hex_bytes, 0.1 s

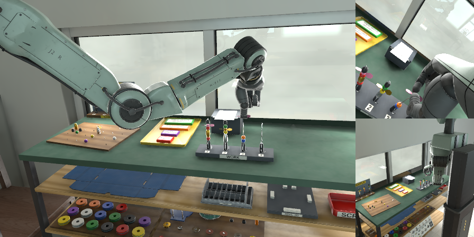R 200 325 930, 1 100 5, 28 -5 96, 0, tips 22 44 129, 25 66 131, 8 53 80, -13 50 71. Base. Camera 466, -2 32 95, 100 6 0

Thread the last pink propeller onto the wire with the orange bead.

800800800800800800FFF800800800800800800800800800800800800800800800
